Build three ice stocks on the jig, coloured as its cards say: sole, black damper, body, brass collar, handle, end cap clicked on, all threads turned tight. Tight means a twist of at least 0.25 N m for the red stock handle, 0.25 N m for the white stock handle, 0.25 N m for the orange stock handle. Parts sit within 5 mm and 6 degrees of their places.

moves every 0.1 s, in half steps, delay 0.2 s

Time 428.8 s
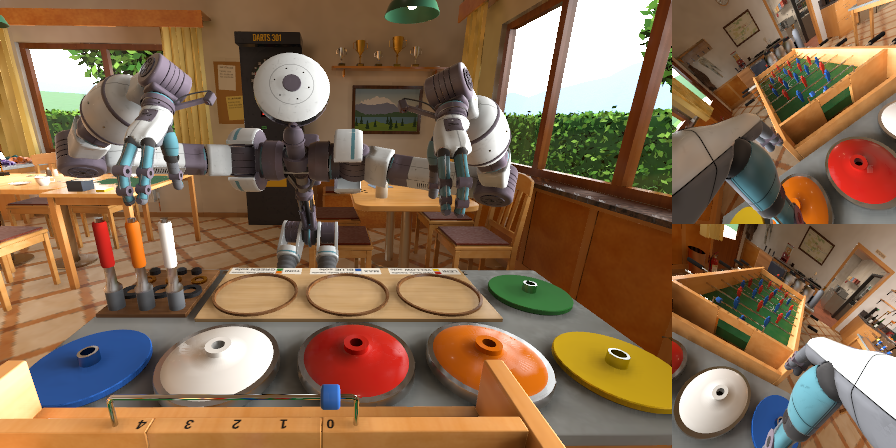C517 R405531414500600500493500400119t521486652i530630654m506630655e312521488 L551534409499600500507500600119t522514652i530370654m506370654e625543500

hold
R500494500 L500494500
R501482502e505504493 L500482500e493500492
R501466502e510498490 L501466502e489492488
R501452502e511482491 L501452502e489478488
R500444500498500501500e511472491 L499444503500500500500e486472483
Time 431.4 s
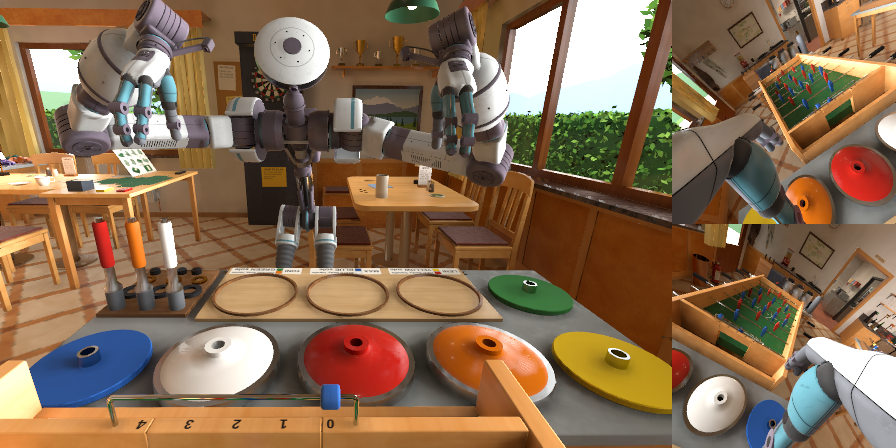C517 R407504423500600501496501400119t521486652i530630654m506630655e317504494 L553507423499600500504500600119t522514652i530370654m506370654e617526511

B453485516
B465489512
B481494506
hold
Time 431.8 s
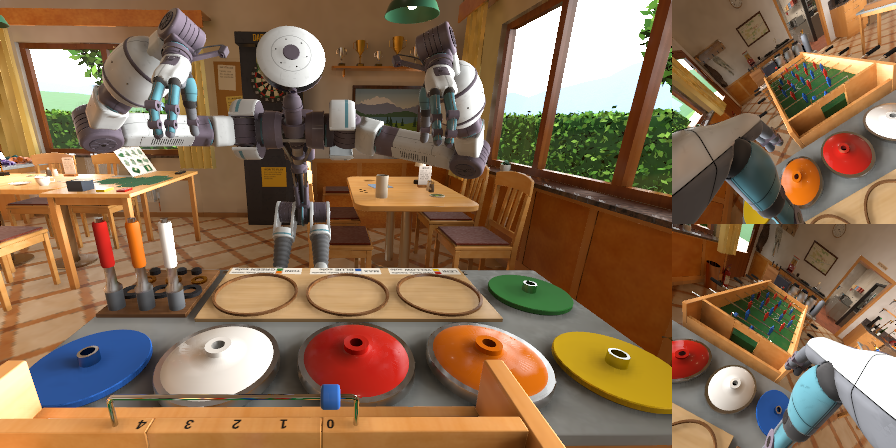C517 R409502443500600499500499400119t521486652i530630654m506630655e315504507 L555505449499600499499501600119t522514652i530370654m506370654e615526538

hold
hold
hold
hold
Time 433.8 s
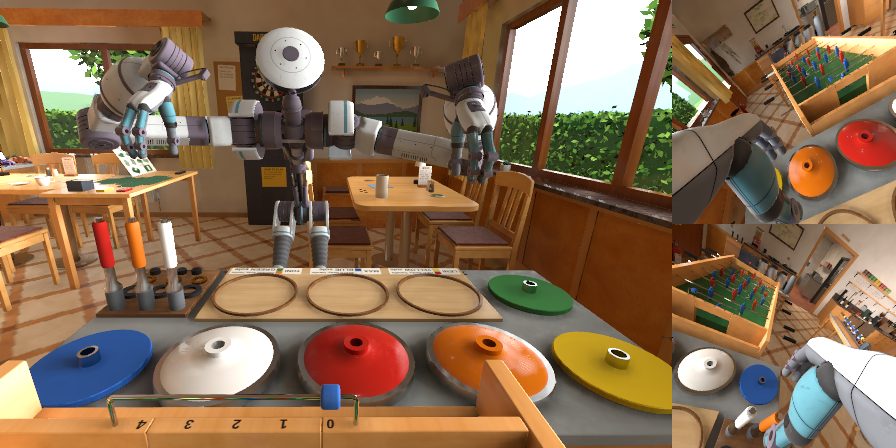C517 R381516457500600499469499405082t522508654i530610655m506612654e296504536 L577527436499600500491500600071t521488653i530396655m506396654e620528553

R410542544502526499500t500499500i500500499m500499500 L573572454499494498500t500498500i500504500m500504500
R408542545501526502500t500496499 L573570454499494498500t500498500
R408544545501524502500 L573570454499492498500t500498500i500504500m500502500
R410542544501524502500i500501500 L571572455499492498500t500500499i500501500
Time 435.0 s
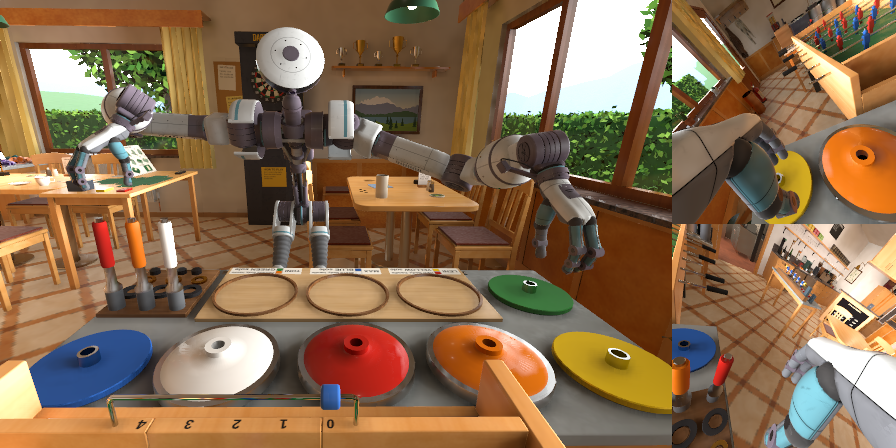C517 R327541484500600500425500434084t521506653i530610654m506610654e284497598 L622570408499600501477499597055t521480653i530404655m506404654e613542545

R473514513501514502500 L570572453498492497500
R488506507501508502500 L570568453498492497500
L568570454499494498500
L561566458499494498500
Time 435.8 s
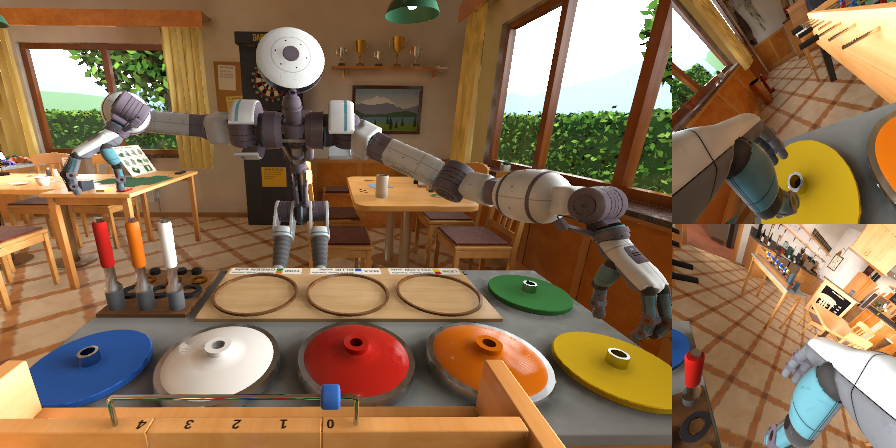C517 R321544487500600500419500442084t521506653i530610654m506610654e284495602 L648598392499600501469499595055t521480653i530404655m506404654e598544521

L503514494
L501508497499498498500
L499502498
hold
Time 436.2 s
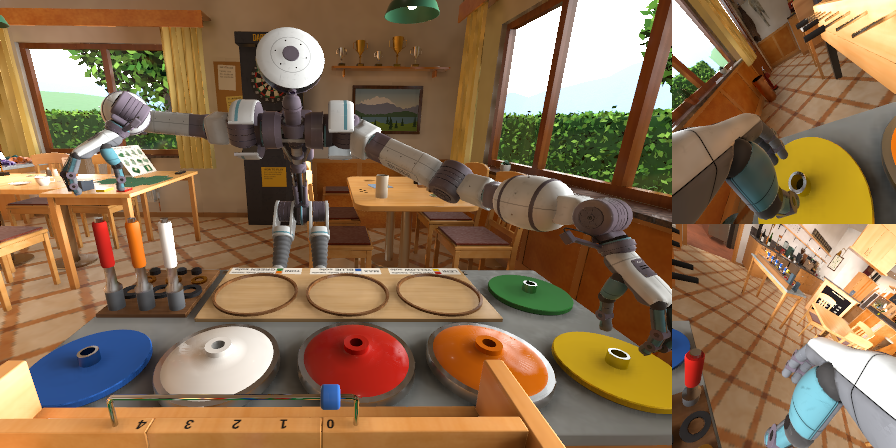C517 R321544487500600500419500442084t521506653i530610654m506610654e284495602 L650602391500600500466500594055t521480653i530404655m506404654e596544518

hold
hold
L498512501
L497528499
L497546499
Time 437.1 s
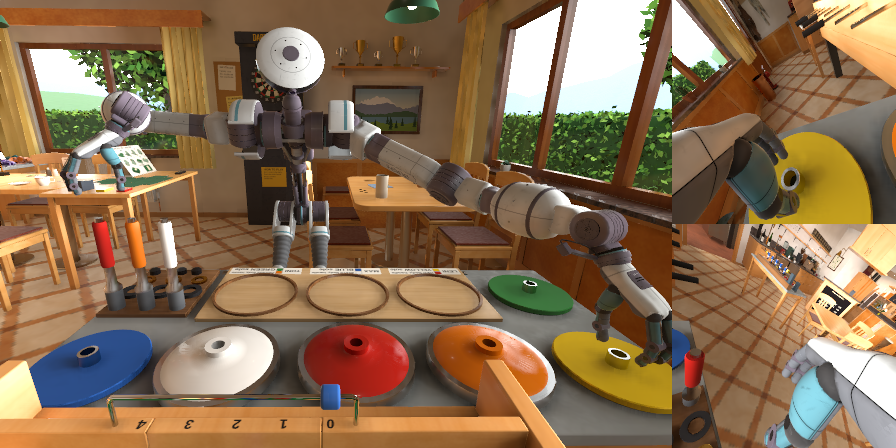C517 R321544487500600500419500442084t521506653i530610654m506610654e284495602 L650611391500600500466499594055t521480653i530404655m506404654e593547516

R498500501 L501512502t500492500i500509500m500508500
Lt500490500i500510500m500510500
L499502498t500489500i500511500m500511500
Lt500489500i500506500m500511500
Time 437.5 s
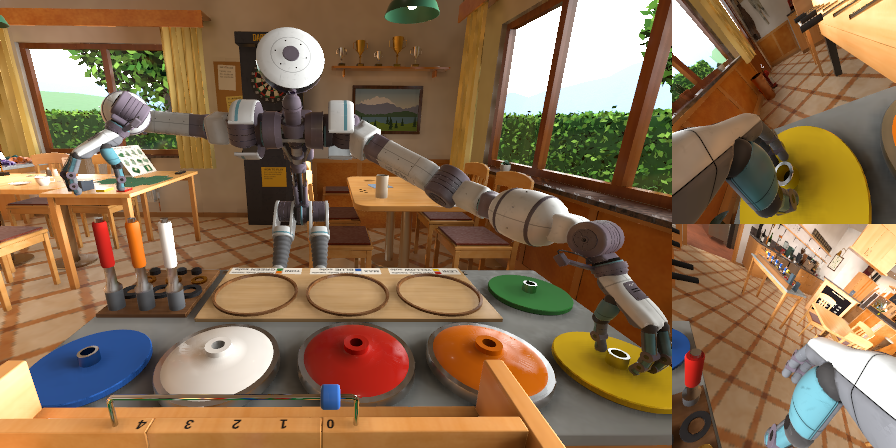C517 R321544487500600500419500442084t521506653i530610654m506610654e284495602 L650615391500600500466500594042t521474653i530411655m506411655e592548516

Lt500502500i500501500m500505500
Lt500498499i500504499m499500500
Lt501488497i500510498m500502499
L500500500t502477494i500516496m500505498
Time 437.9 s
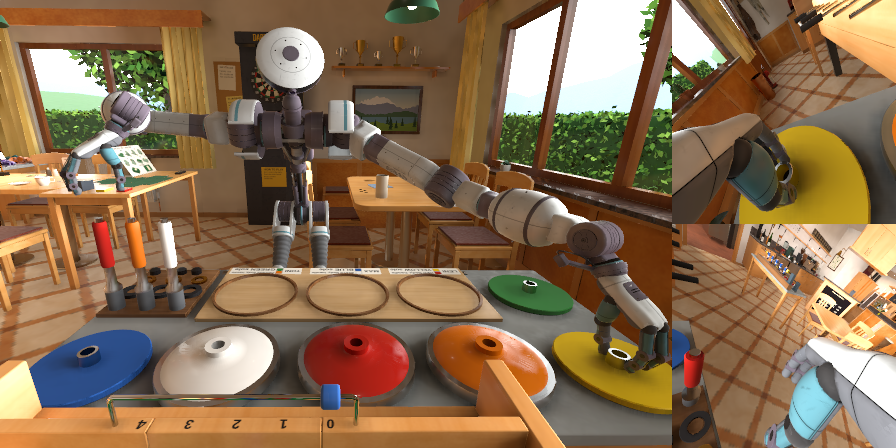C517 R320544487500600500419500442084t521506653i530610654m506610654e284495602 L650615391500600500466500594032t521470654i530416655m506420655e592548516

L500494500500502500500t503471491i500519494m501508496
L500488500500506500500t503472492
L500472500500510500500i499520494m500507497
L497454502500514500500
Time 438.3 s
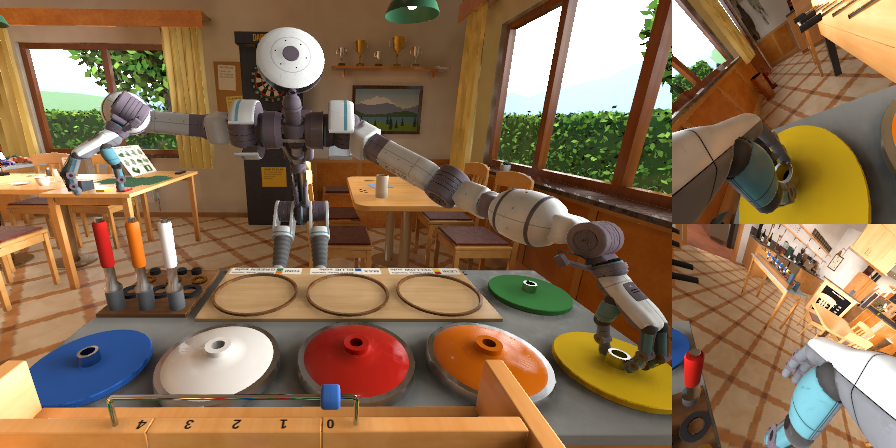C517 R321544487500600500419500442084t521506653i530610654m506610654e284495602 L650615391500600500467500594028t522468653i530418655m506422654e592548516

L486436515498514501500
L471426535498514501500
L455434558500514500500e566514600
L439444571500516500500e569508613
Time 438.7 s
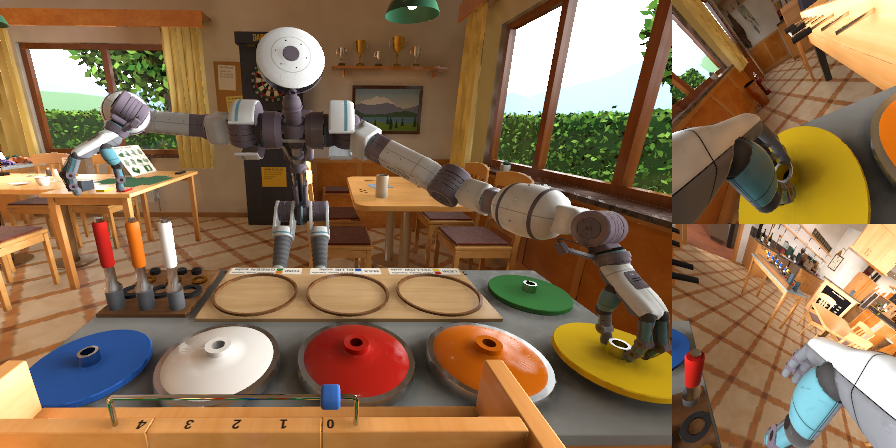C517 R321545486500600500419500442084t521506653i530610654m506610654e284495602 L647606393500600500476500597027t521467653i530417655m505422654e598548523

L429460582501516502500e562502614
L425466582501516502500e555494609
L426472584502514503500e550484600
L427478585502514503500e547474595
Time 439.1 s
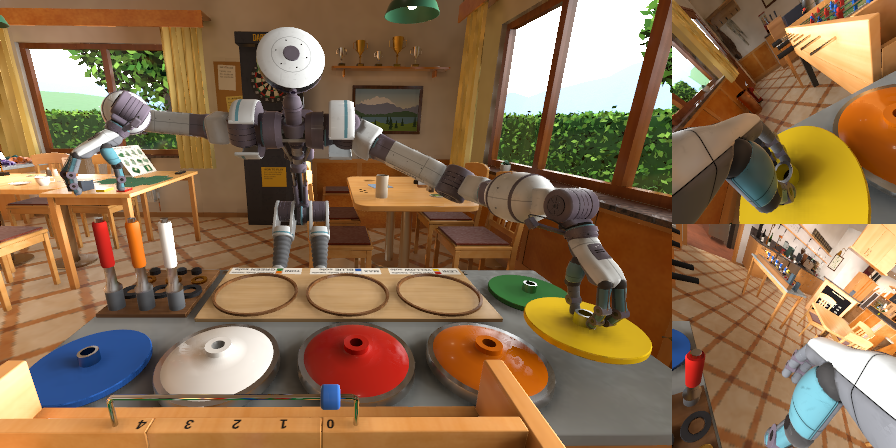C517 R321544487500600500419500442084t521506653i530610654m506610654e284495602 L634597408502600499487501599027t521467653i530417655m505422654e611549546

L427478585500514504500e543462593
L427480585502516503500e540450587
L427480585502516503500e539436581
L427484583502514503500
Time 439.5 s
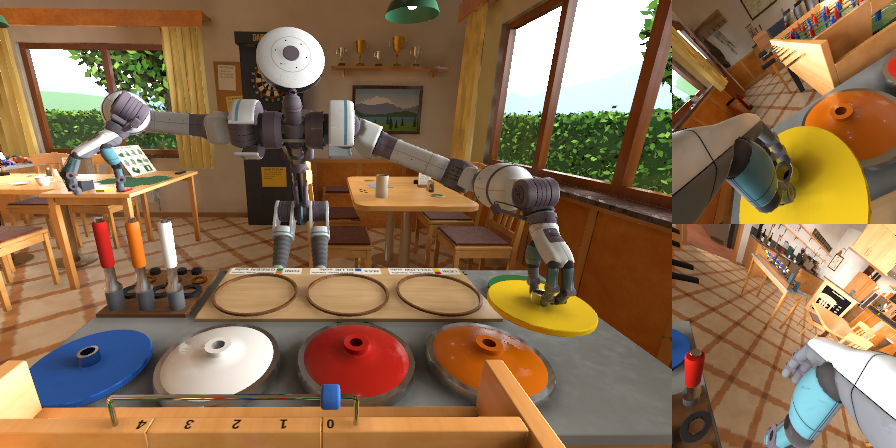C517 R321544487500600500419500442084t521506653i530610654m506610654e284495602 L619594425501600499497501600027t521467653i530417655m505422654e620542565

L433488577501514502500
L442494568501514502500
L454502553501516502500
L468508537502514503500
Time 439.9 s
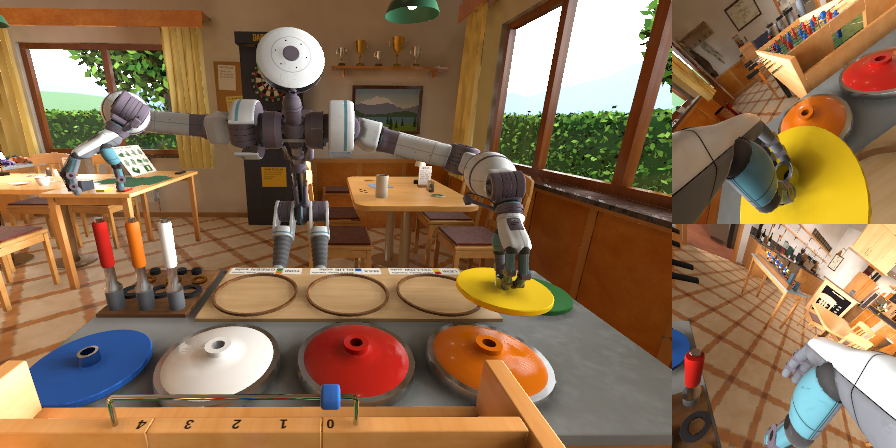C517 R321544487500600500419500442084t521506653i530610654m506610654e284495602 L605593441501600500507500600027t521467653i530417655m505422654e626527579

L482510522502512503500
L493506508499508503500
L499502503
L499498503500502500500
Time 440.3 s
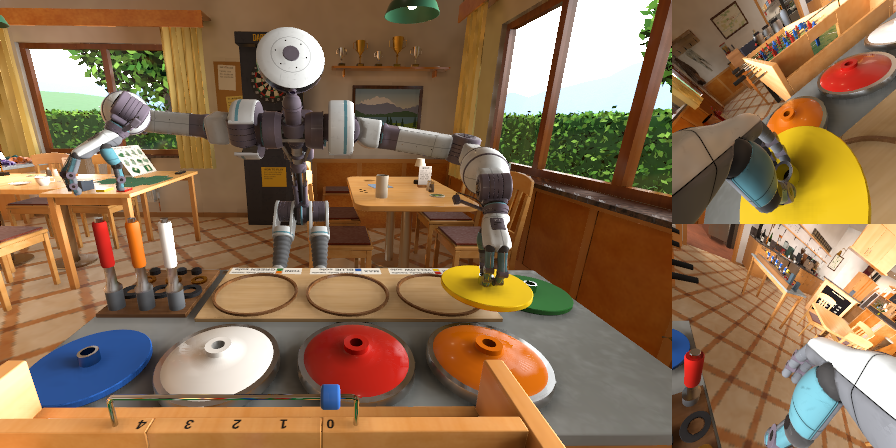C517 R321544487500600500419500442084t521506653i530610654m506610654e284495602 L601596446500600500516500599027t521467653i530417655m505422654e627521581

L498494501
hold
hold
hold
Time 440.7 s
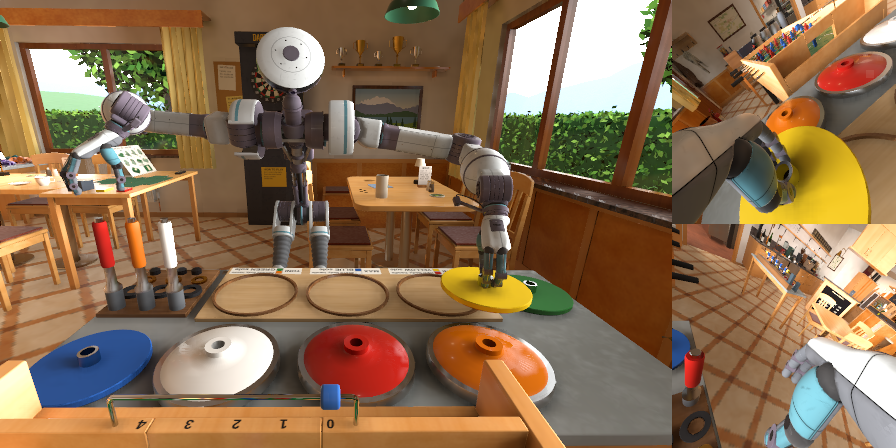C517 R321544487500600500419500442084t521506653i530610654m506610654e284495602 L601597446500600500517500599027t521467653i530417655m505422654e627521581

hold
hold
L499492503
L499490503t505473492i499521493m501506498
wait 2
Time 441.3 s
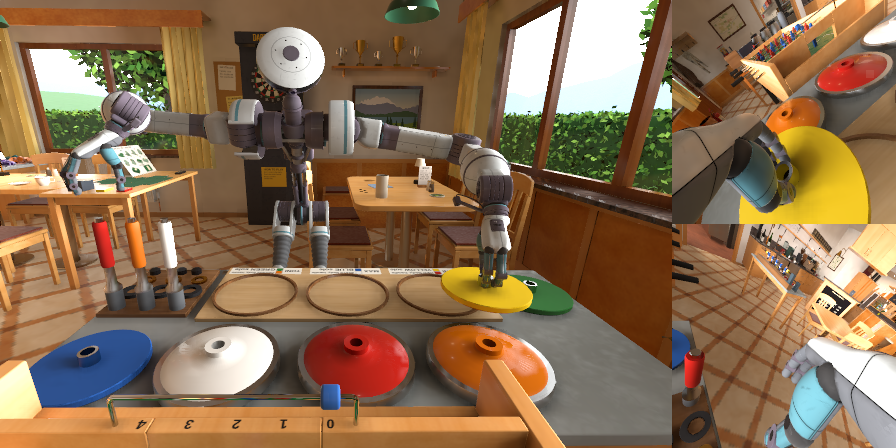C517 R321544487500600500419500442084t521506653i530610654m506610654e284495602 L601597446500600500517500599027t521467653i530417655m505422654e627521582

hold
L489494509
L479496519
L468496532
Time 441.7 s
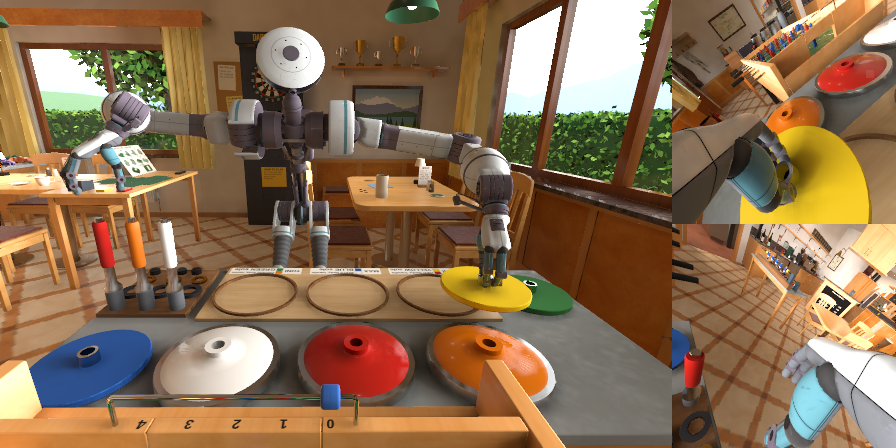C517 R321544487500600500419500442084t521506653i530610654m506610654e284495602 L601596446500600500517500599027t522468653i530417655m506422654e627520582

L457498543
L444500555
L436506562
L434512563499500503500
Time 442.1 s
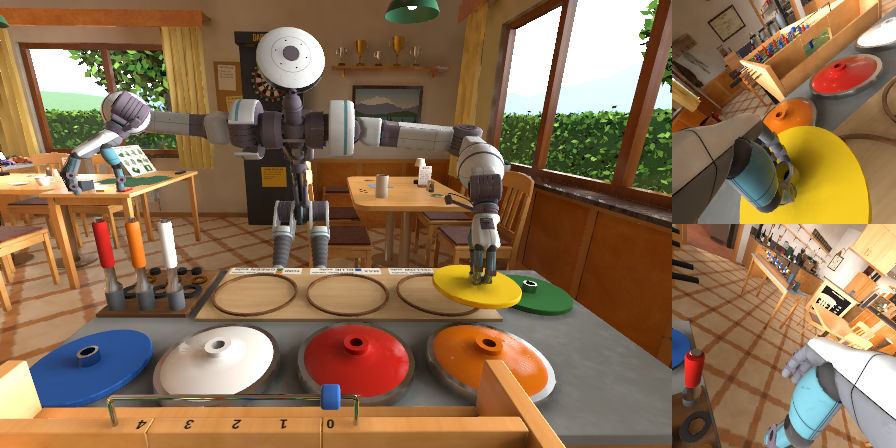C517 R321544487500600500419500442084t521506653i530610654m506610654e284495602 L593597453501600500517500599027t522468653i530417655m506422654e628506583

L439520558
L452526545
L466530533
L482528517500500500500
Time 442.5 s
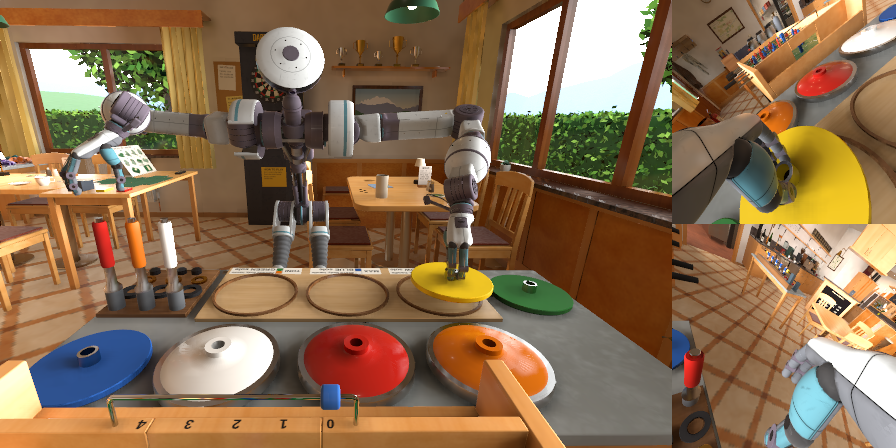C517 R320545487500600500419500442084t521506653i530610654m506610654e284495602 L580602465500600499517501599027t522468653i530417655m506422654e628495584

L492524509
L497516502
L498510501
L500504500
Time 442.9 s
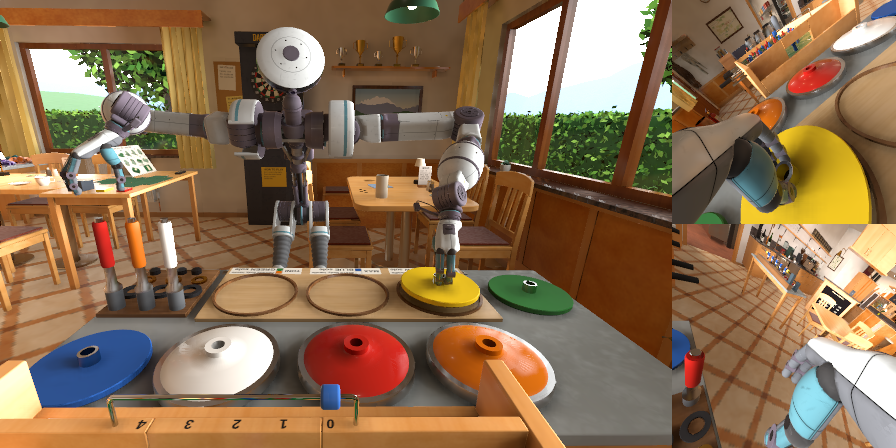C517 R321544487500600500419500442084t521506653i530610654m506610654e284495602 L577608468500600499517501599027t522468653i530417655m506422654e628499584

L501508502t502479495i499516495m500504499
L500510500t501493499i500506499m500501500
L500508500t500501500i500499500m500499500
L500498500
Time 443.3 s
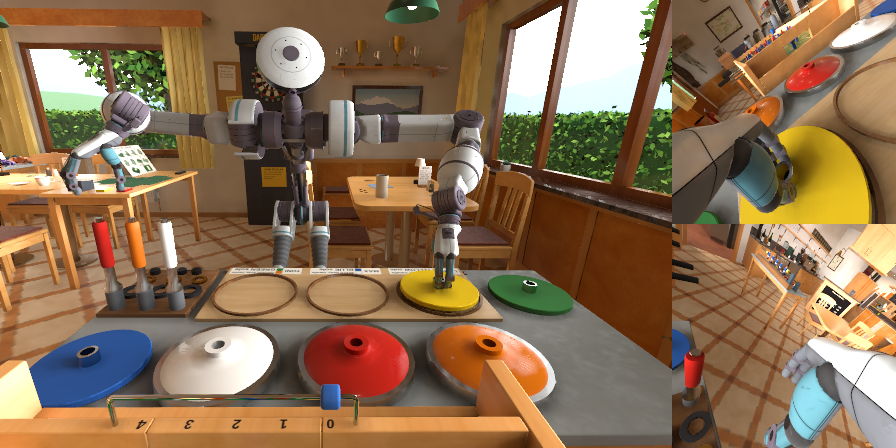C517 R321544487500600500419500442084t521506653i530610654m506610654e284495602 L577611468500600499517501599028t522468654i530417655m505422654e628502584

Li500499500m500499500
L498498501t500500499i500499500m500499500
L498498501t500502500i500497500m500497500
Lt500506500i500494499m500490500
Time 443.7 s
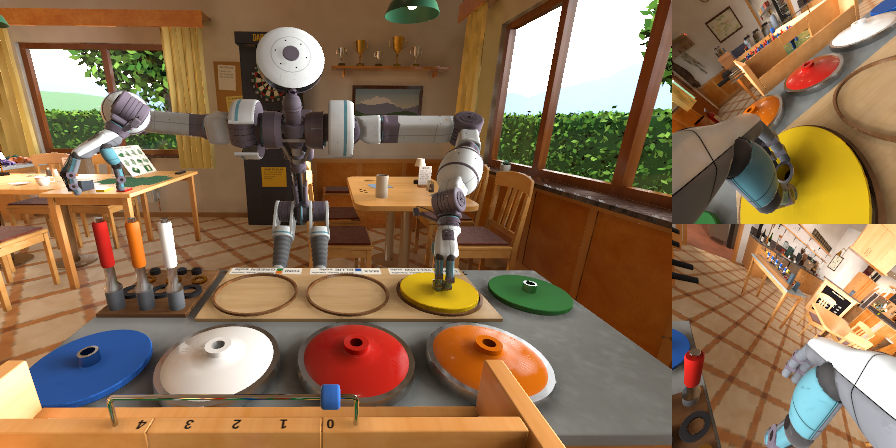C517 R320544487500600500419500442084t521506653i530610654m506610654e284495602 L577611468500600499517501599032t522470654i530415656m505421654e628502584

Lt500508500i500493499m500488500
Lt500509499i500492499m500488500
Lt500506500i500494500m500492500
Lt500502500
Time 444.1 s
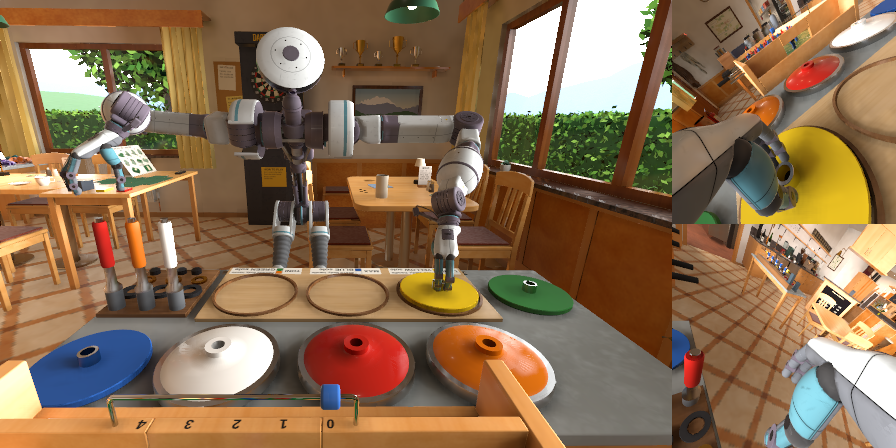C517 R320544487500600500419500442084t521506653i530610654m506610654e284495602 L577611468500600499517501599047t522477653i530408655m505410654e628502584

hold
L502500499
L502502499
hold
hold
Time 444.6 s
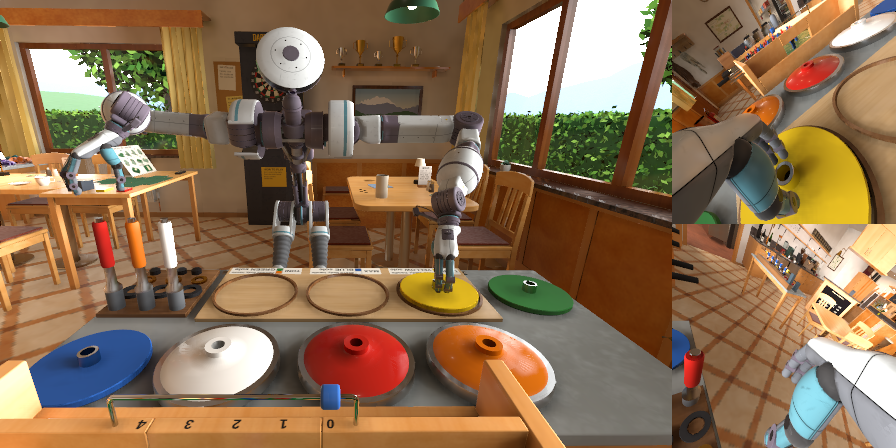C517 R320544487500600500419500442084t521506653i530610654m506610654e284495602 L577611468500600499517501599056t522480653i530404655m505404654e628502584

hold
L500488500
L503474501
L504456500
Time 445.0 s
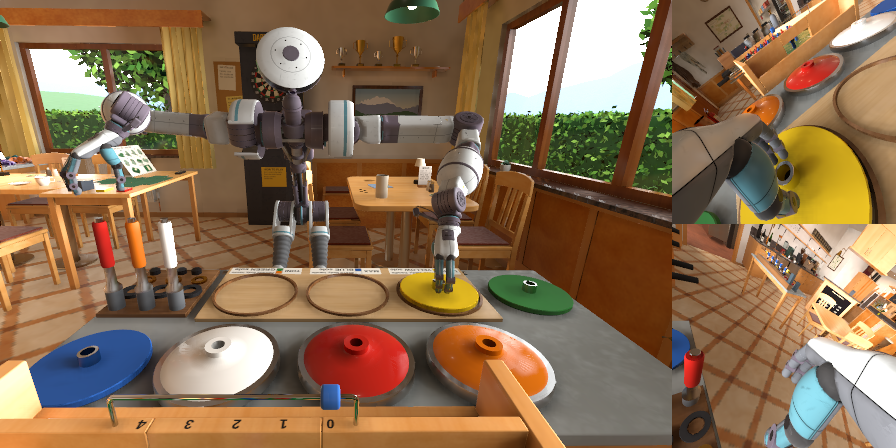C517 R321544487500600500419500442084t521506653i530610654m506610654e284495602 L577611468500600499517501599056t522480653i530404655m505404654e628502584

L507444501
L516430500
L531422501500498500500
L551426501500492500500
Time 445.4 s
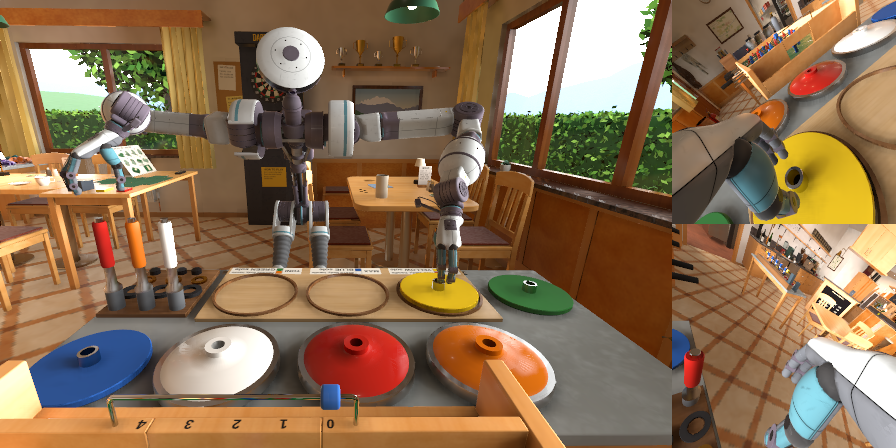C517 R320544487500600500419500442084t521506653i530610654m506610654e284495602 L579600468500600499517501599056t522480653i530404655m505404654e627488584

L569438504500484500500
L585458504501476502500
L595478506501468502500
L600500506500464500500
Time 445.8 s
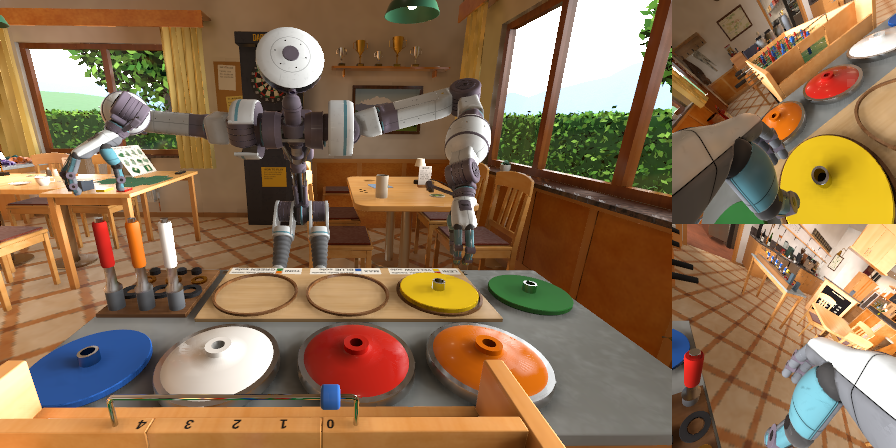C517 R320545487500600500419500442084t521506653i530610654m506610654e284495602 L592587469500600499507501600056t522480653i530404655m505404654e623469586

L599512504501462497500
L599520504501462497500
L597524505502464499500
L597526505500464500500
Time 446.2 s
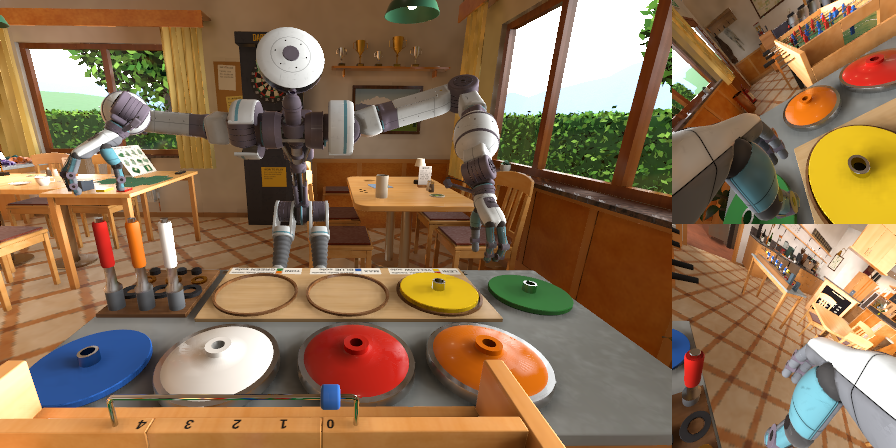C517 R321544487500600500419500442084t521506653i530610654m506610654e284495602 L612588470500600500481500598056t522480653i530404655m505404654e624470590

L596526503501462497500
L596528503501462497500
L596528503501464497500
L587530504501470497500
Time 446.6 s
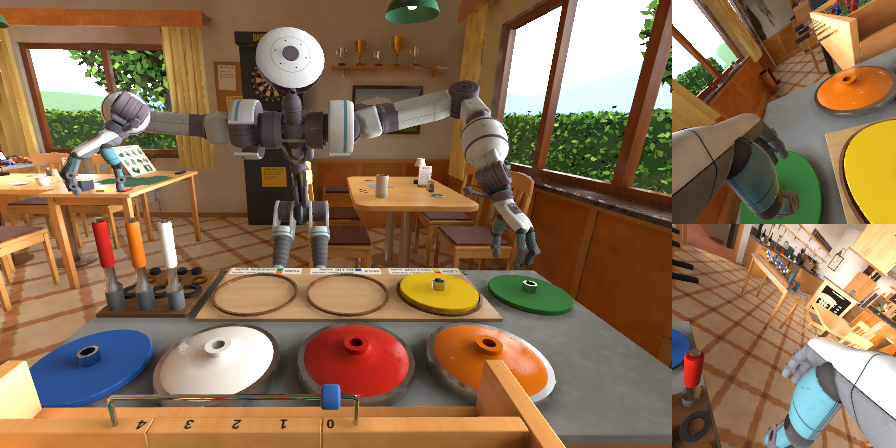C517 R320544487500600500419500442084t521506653i530610654m506610654e284495602 L632593470499600500456500590056t522480653i530404655m505404654e625475590

L575530503501478497500
L557528502
L540524502499496498500
L521518500
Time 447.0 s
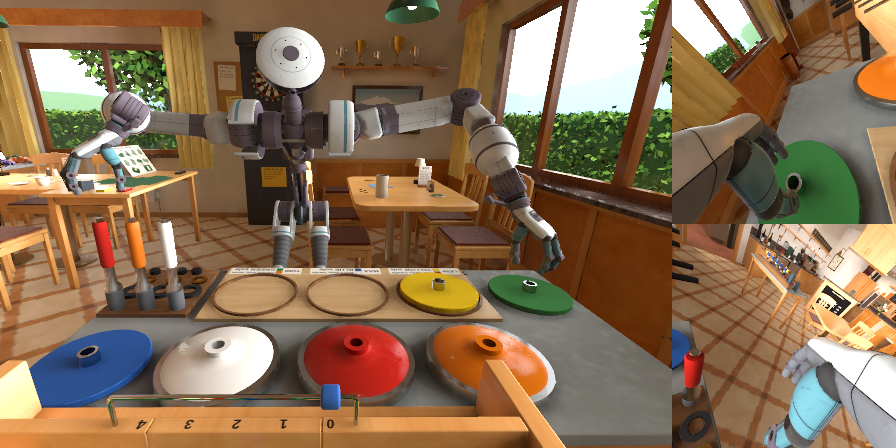C517 R321544487500600500419500442084t521506653i530610654m506610654e284495602 L647599471499600500442499582056t522480653i530404655m505404654e627482589

L507514501
L500508500
L500504500
hold
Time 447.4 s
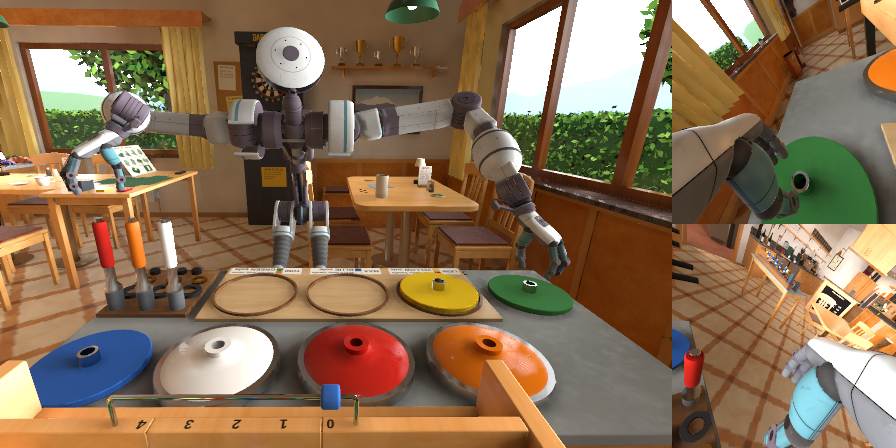C517 R320544487500600500419500442084t521506653i530610654m506610654e284495602 L650602471500600500442500582056t522480653i530404655m505404654e627484589

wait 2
L495512496
L493526495
L493544495
L496552498
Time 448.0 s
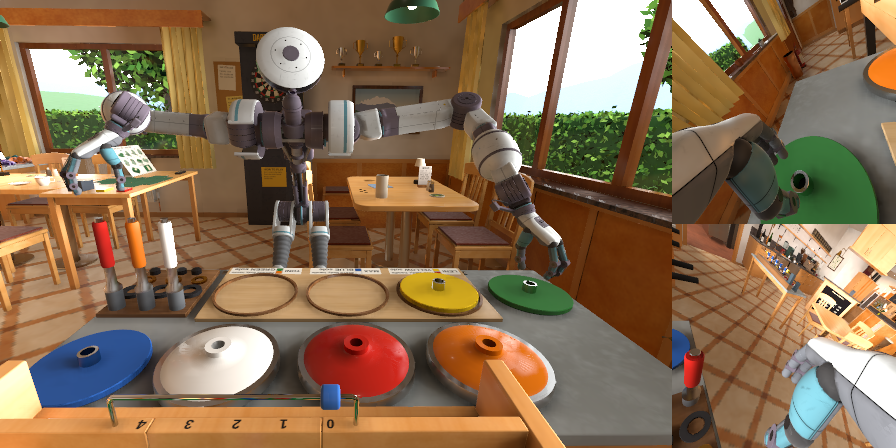C517 R320544487500600500419500442084t521506653i530610654m506610654e284495602 L650604471500600500442500582056t522480653i530404655m505404654e627487588

L497548499
L500534500t500497500i500502500m501501500
L500518500t500494500i500506500m501505500
L498512501t500491500i500509500m500508500
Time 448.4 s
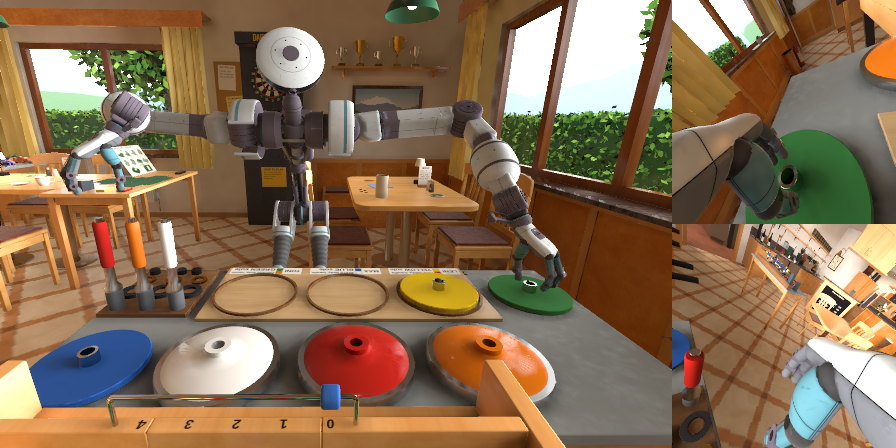C517 R321544487500600500419500442084t521506653i530610654m506610654e284495602 L649613470500600500442500582056t522480653i530404655m505404654e628494587

Lt500489500i500510500m500510500
Lt500490500i500510500m500511500
Lt500503500i500511500m500511500
Li500501500m500505500
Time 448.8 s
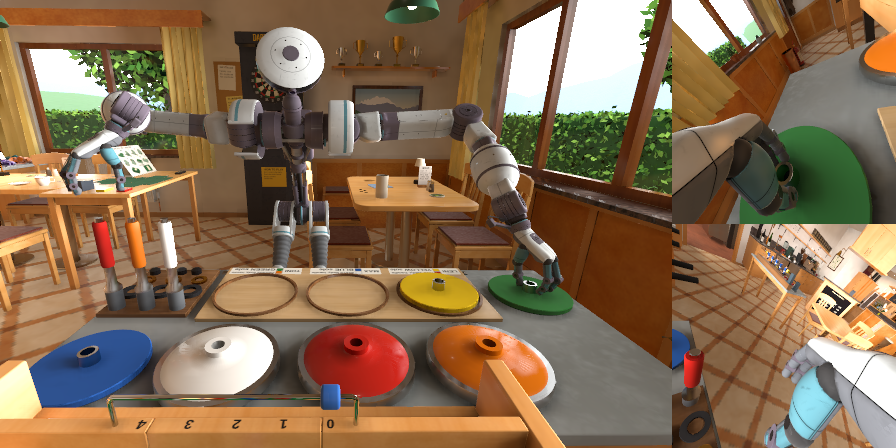C517 R320544487500600500419500442084t521506653i530610654m506610654e284495602 L649615471500600500442500581036t522471653i530414655m506413654e628495587

Lm500504500
L500502500t500492499i499507498m500500499
Lt501482497i499514497m500503499
Lt502474494i499519495m500506498
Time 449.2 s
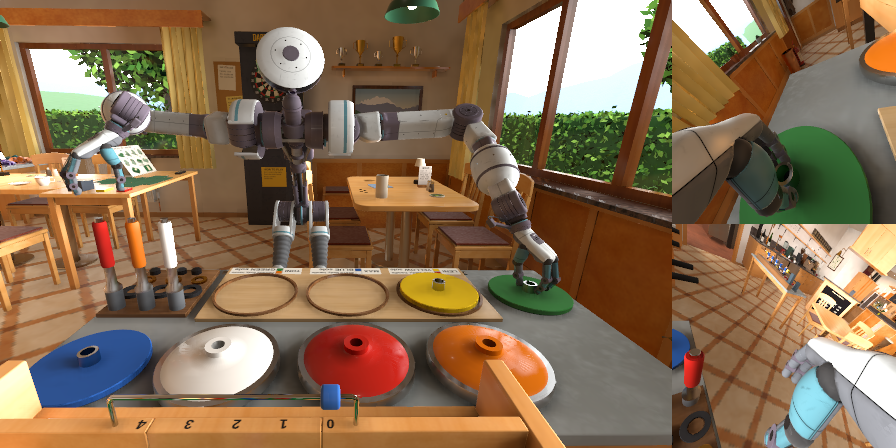C517 R320544487500600500419500442084t521506653i530610654m506610654e284495602 L649615470500600500442500581034t522474653i530417655m506422654e628495587

L500498500t502480496i500514496m500504499
L500494500500502500500t502483496m500502499
L500488500t502482496i500514496m500502499
L500472500500502500500t502480495i499515495m500503498
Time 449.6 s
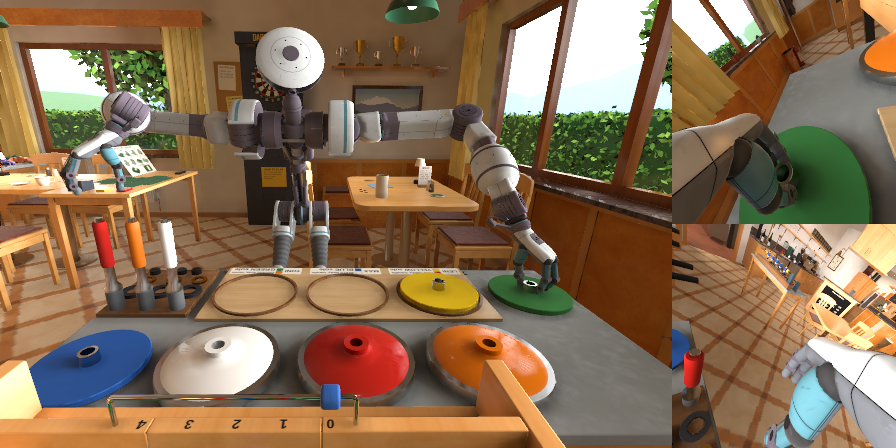C517 R321544487500600500419500442084t521506653i530610654m506610654e284495602 L649615471500600500442500582029t521470653i530419655m506423654e628495587

L497452499500504500500t502477494i499517495m500504498
L487428498t502475493i499518494
L474410499500504500500t503474492i499519493m501505498
L445412497500504500500t503475493
